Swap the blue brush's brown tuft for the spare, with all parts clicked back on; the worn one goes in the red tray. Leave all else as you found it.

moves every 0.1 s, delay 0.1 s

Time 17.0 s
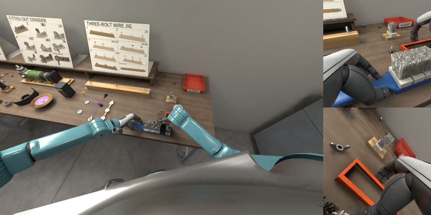C555 R525641333511599500517498598072t515504624i522591626m504590625e571609264 L471642319561579490483501401012t517473624i516437625m507455562e390576254 E487554

R499471501t500501500
R498459500t500502500i499500500
R493456494500500502500t500502500i500500499e489497515
R486461487500500504500t500510500i500495500m500497499
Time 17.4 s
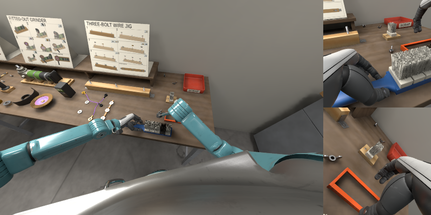C555 R524627332510599500517498598069t515505624i521589626m504589625e569608267 L471642319561579490483501401012t517473624i516437625m507455562e390576254 E487554

R475474477500500505500t500502500i500498500m500497500
R467487470499500505500i500499500m500498500
R463499467499500505500
R465507468500500504500
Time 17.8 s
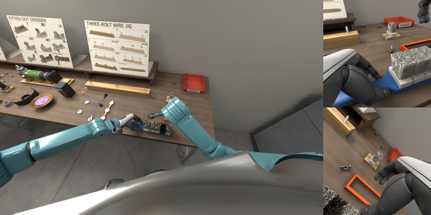C555 R513618322503600500517499599063t515508624i521586625m504586625e562609267 L471642319561579490483501401012t517473624i516437625m507455562e390576254 E487554

R474521476e492504482
R484536486e504504483
R493541495e510503485
R498537499e511501488
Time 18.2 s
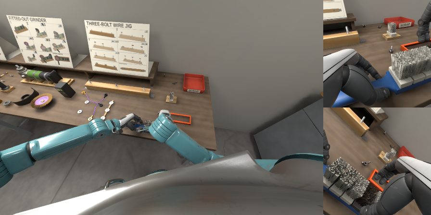C555 R503628313500600500517500598064t515508624i521587625m504586625e558610260 L471642319561579490483501401012t517473624i516437625m507455562e390576253 E487554

R500526500
R500515500t500501500i500498500m500499500
R500507501t500505500i500494500m500495500
R500503501
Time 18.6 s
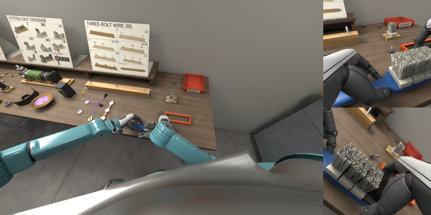C554 R503637313500600500517500599063t515508624i521586625m504586625e561611256 L471642319561579490483501401012t517473624i516437625m507455562e390576254 E487554

R500502501t500505500i500495500m500495500
Rt500504500i500495500m500495500
Rt500504500i500495500m500495500
Rt500504500i500495500m500495500
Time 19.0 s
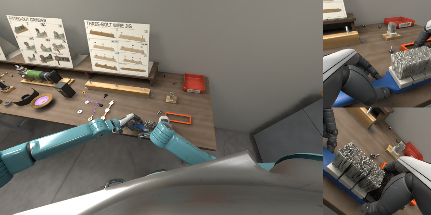C555 R503638313500600500517500598050t516514624i521579625m504579625e561611256 L471642319561579490483501401012t517473624i516437625m507455562e390576254 E487554

Rt500504500i500501500m500501500
Rt500502500i500499500m500499500
Rt501519497i500487498m500493498
R500499501t503534491i500476495m500486497
R500497501t504542485i499471492m500484495
R500495501
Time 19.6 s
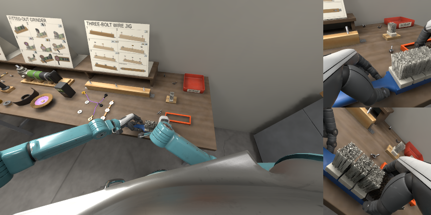C555 R503638313500600500517500599044t516518624i521577625m504577625e561611256 L471642319561579490483501401012t517473624i516437625m507455562e390576254 E487554

R500492501t504543484i499470491m500482495
R500492501
R500492501
R500493501
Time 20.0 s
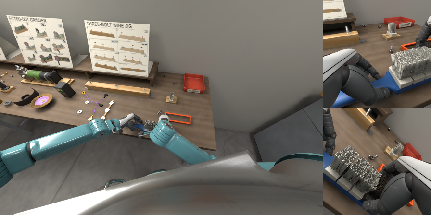C554 R503635313500600500517500599043t516518625i521576625m503577625e561611256 L471642319561579490483501401012t517473624i516437625m507455562e390576254 E487554

hold
hold
hold
hold
R499489500
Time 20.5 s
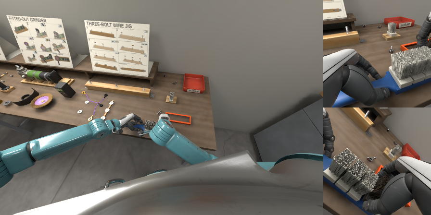C555 R503633313500600500517500599043t516518625i521576625m504576625e560611257 L471642319561579490483501401012t517473624i516437625m507455562e390576254 E487554

R500476501
R501463502
R503459506e486496521
R509467516501500500500
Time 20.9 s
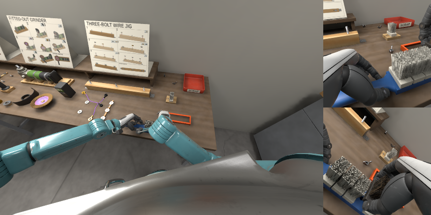C555 R503624313500600500517500599043t516518625i521576625m504576625e557611259 L471642319561579490483501401012t517473624i516437625m507455562e390576254 E487554

R517481528502500501500
R524492538503501502500
R528498545504501502500
R530500548505501502500
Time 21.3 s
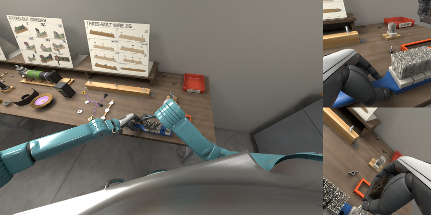C555 R509615323498600503518497598043t516518625i521576625m504576625e558609267 L471642319561579490483501401012t517473624i516437625m507455562e390576254 E487554

R530500548506501503500
R530501547507500504500
R530501547507500504500e526493511
R530501547507501503500t503543483m501483495e524492512
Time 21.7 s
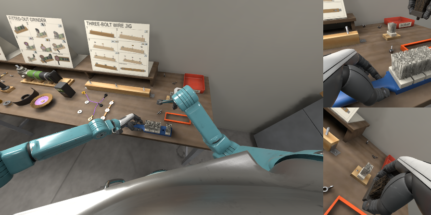C555 R521614343494599511519491598043t516518625i521576625m504576625e567607272 L471642319561579490483501401012t517473624i516437625m507455562e390576254 E487554

R530501548508501503500
R530501547507501504500
R530501547507501504500
R530501547507501504500
